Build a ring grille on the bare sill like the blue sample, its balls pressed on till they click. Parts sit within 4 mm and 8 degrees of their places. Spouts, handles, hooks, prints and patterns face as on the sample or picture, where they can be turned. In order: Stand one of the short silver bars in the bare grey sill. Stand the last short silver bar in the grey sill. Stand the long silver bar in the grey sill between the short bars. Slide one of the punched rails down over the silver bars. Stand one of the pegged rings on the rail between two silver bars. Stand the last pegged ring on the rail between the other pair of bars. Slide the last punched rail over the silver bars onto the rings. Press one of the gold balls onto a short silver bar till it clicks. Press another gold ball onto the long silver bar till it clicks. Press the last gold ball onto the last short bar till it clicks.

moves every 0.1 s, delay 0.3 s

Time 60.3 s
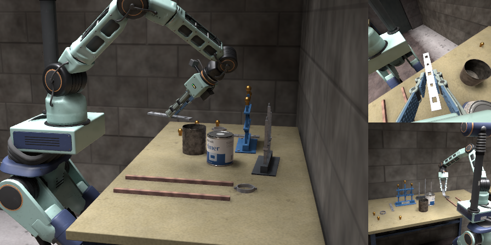C513 R493585646439569539553500584022e465491595

B500529500
B500532501
B500534501
B500535500
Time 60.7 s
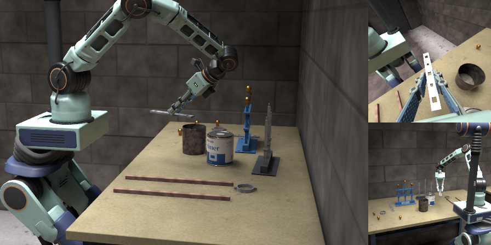C513 R495585656439569539553500584022e466491603

B500536500
B500535500
B500533500
B500532500
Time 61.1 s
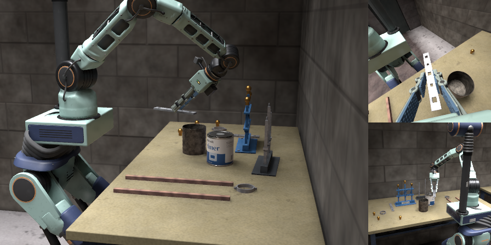C513 R498585672439569539553500585022e469491618

B500530501
B500527501
B500522500
B500517500
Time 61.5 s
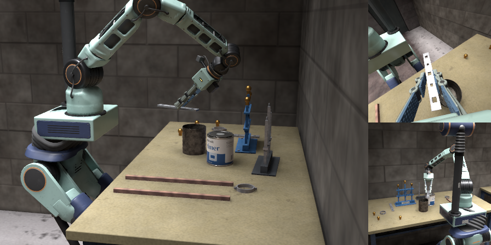C513 R500585684439569539553500585022e472491633

B500512500
B500507500
hold
hold
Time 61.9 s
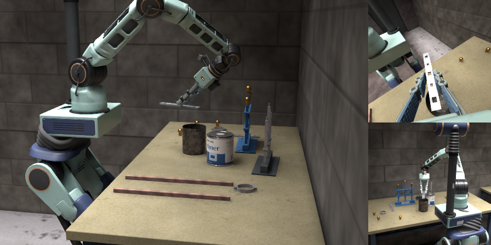C513 R502585695439569538553500585022e474491643

R505498496499502499500
R512496491498506499500
R521493484497510498500
R529490478496514496500
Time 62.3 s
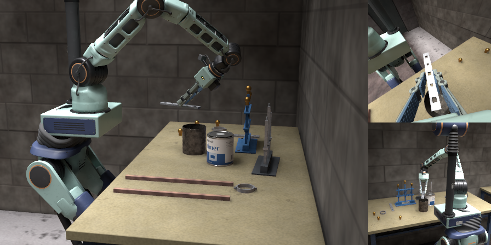C513 R502585696439569539553500585022e474491645

R534489476495516496500
R535489475495517496500
R535489474496517497500
R535488474498518497500
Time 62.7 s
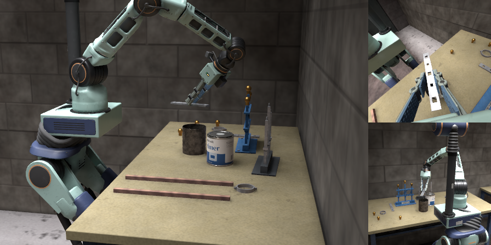C513 R513581688449574545567502574022e472490643

R535489474498518497500
R535489474499518497500
R535489474500518498500e501508487
R535489474501518498500
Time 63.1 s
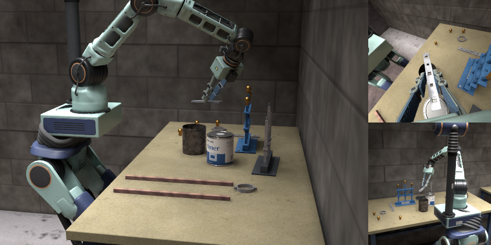C513 R528576677466578552585502553022e470490640

R535489474501518498500
R534488475502518499500
R535489475503518499500
R535489474504518499500
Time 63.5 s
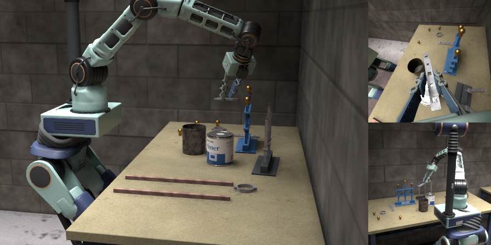C513 R542572666481579558595499531022e471493635

R535489474505517500500
R535488475506517500500
R534490476506517500500
R532492476506516500500
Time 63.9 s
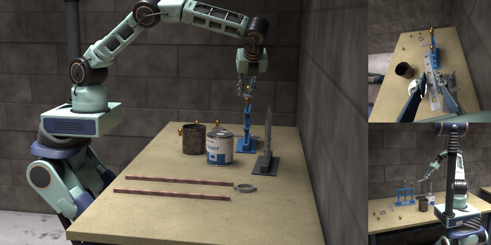C513 R559567653501576565600498501022e474499631

R523503483505511500500
R512514492503506499500
R504515498
R500510500
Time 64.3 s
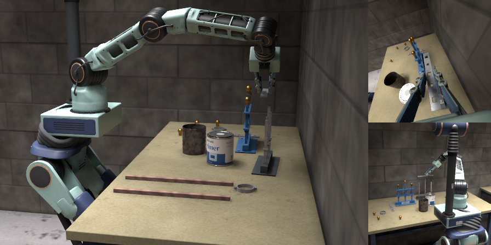C513 R573563642517570570597499477022e479510627

R500505500
R500503500
hold
hold
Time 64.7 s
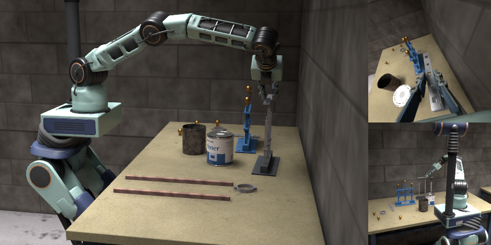C513 R575568641520568570596499474022e480513625

hold
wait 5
R500503501
R500507501
R500509500
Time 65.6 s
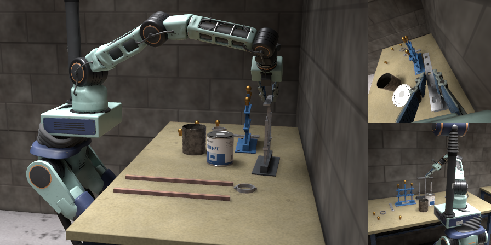C513 R575569641520569570596499474022e480513625

R500509499
R500508499
R500509500
R499512500
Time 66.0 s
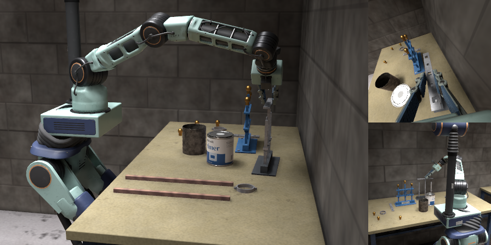C513 R576573642520569570596499474022e481514625

R499516500
R500515499
R500511499
R500508499
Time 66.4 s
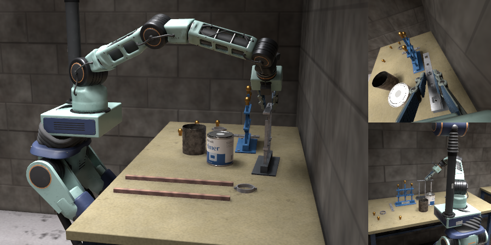C513 R575578642520569570597499474022e481515624

R500506500
hold
hold
hold
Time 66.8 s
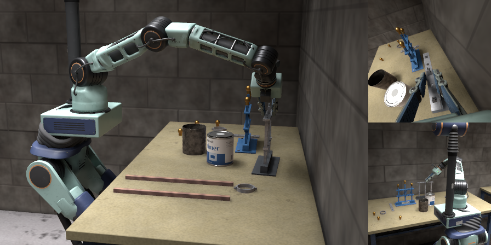C513 R576582641520569570597499474022e481517623

R499507500
R499515500
R500522499
R501526499
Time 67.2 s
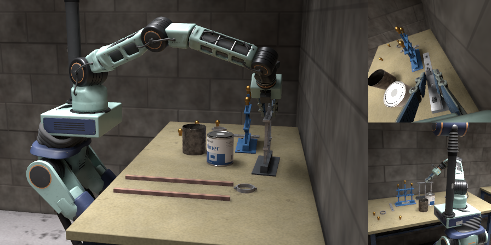C513 R576583642520569570596499474022e481517623

R500529500
R500529500
R500525500
R500522500e503514495
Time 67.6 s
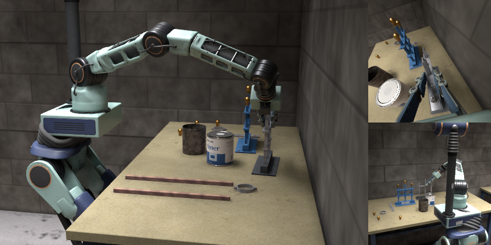C513 R576594641520568570597499474022e483521622

R500514500
R500507500500500500526
R499502500
hold
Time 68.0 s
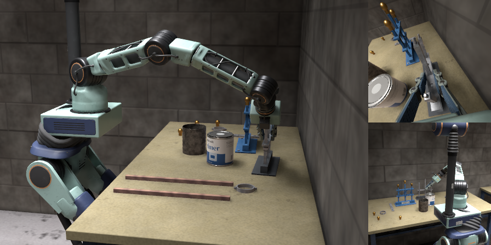C513 R576605642519568570597499474022e484528621

hold
hold
hold
hold
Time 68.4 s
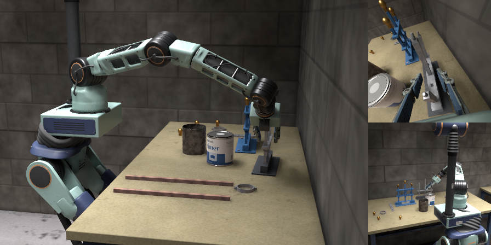C513 R576606641520568570597499474049e484529620

hold
R499495494
R497487487
R494479478
R492473472
R492470469
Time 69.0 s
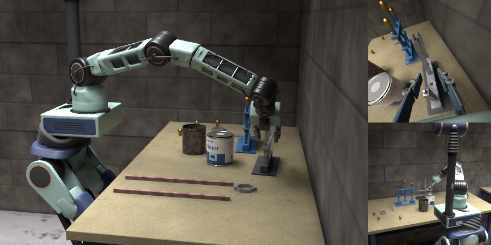C513 R575606641519569570597499474049e484529620

R492470468
R491478467497499501500
R490489467492499501484
R490506471487498502500
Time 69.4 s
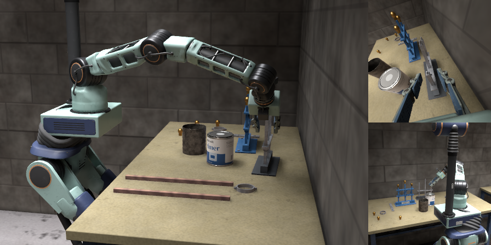C513 R572593627520569570596499474049e481527618

R490519473483497502500
R491525474482496502500
R490525474481496503500
R491526474481496503500
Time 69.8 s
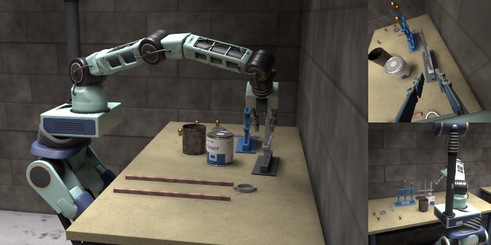C513 R568590615518576562597498475036e481527617

R491525474481496503500
R490524474481497504500
R490524473481496504500
R491525474481496504500
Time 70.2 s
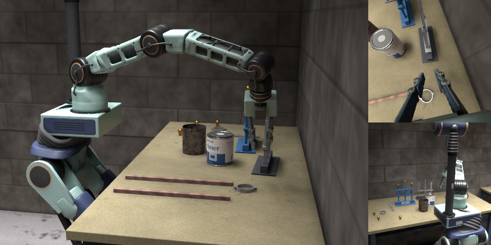C513 R564601603511591539598496482033e481523620

R492524475482496504500
R494522483487497503500
R496521491493499501500
R498515496497500500500
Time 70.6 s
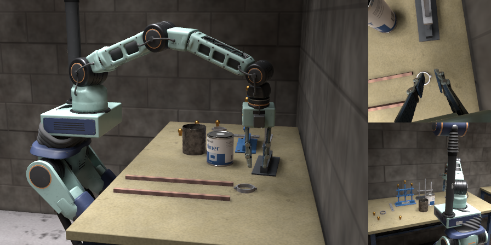C513 R559613590503600510599498490033e483519624

R500507499499500500500
hold
R500501500
hold
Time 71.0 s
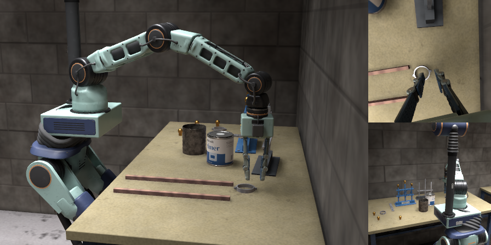C513 R557621586501600500600499492033e485520627

hold
R500506501
R501512501
R501516500
R500517500
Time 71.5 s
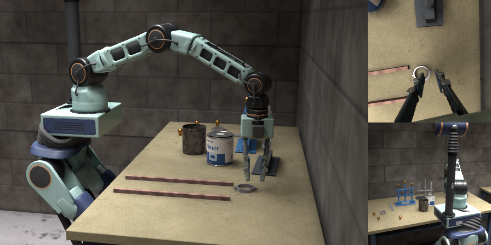C513 R557621586501600500600499492033e485520627

R500512500
R500507500
R500503500
hold
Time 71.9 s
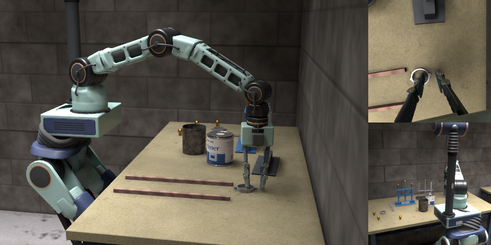C513 R557628587501600500600499492033e486524626

hold
R500499500499500500467
hold
R500500500500500500500
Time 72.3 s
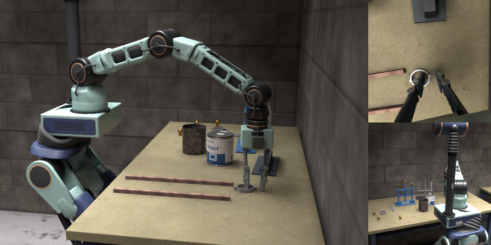C513 R557630587501600500600499492033e487525626

hold
hold
hold
hold
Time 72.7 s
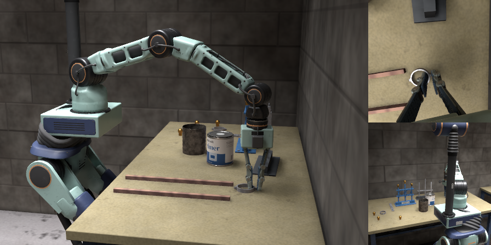C513 R557629587501600499600499492014e487525627

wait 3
R500501500
hold
hold
R500493500
R500482500
R501467501500500499500e492481501
R500457504499500497500e488469503
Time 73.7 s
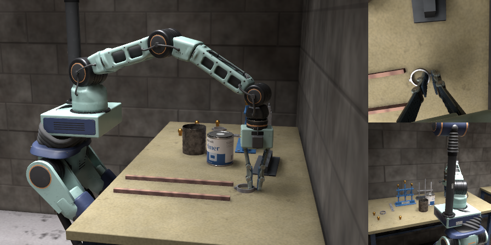C513 R557629587501600500600499492014e487525626

R500450508498501494500
R500448512498501492500
R501448514498501490500
R501448515497501489500
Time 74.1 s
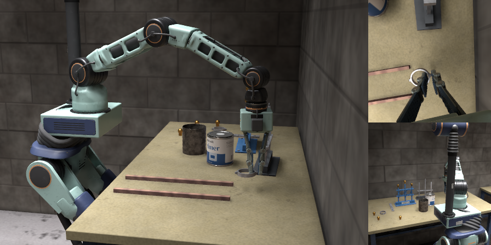C513 R558614588504600498600495492014e483516628

R501446518497501488500
R502447520497501487500
R502448522497501485500
R501451524496501484500
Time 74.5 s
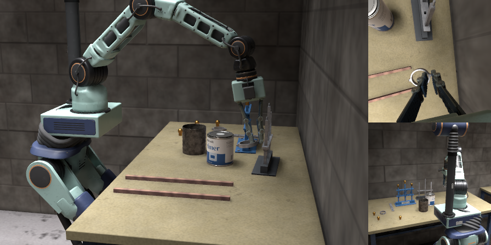C513 R558591594521598493597479491014e472494635

R501455525496502483500
R502459528496502482500
R503467529497501482500
R502472530497501482500
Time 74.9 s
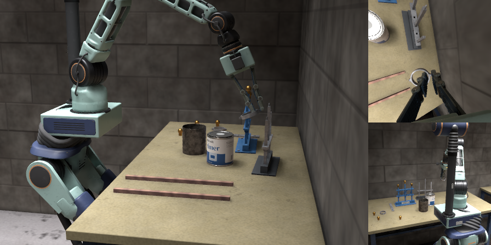C513 R558571603540591488591459491014e456477646

R502479530497501482500
R502484531496501481500
R502489532496502481500
R503492534497501482500
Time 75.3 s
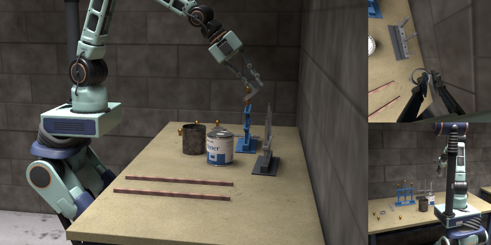C513 R559554617566573481573432492014e440468657

R503499536498501481500
R502508535498501481500e512502507
R502521536497501482500e531508503
R503532536497500483500
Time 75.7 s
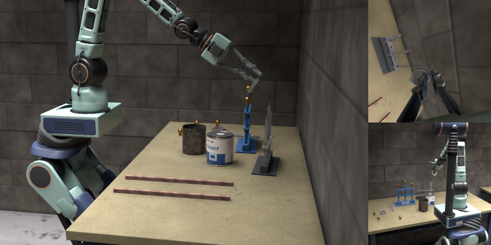C513 R560550632583551476551414495014e433465665

R502542530498501485500
R502546527499500487500
R501548523499500489500
R501549520499500491500
